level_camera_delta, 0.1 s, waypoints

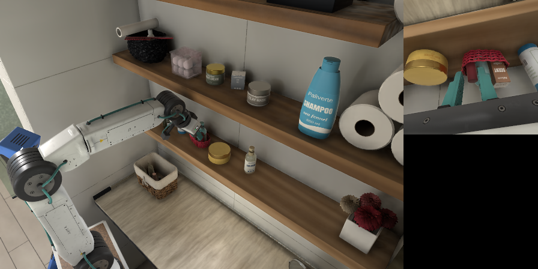R -32 664 899, 36 84 40, -75 1 66, 26. Camera 1137, -1 59 81, 100 2 0

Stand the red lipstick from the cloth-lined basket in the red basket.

R479490477
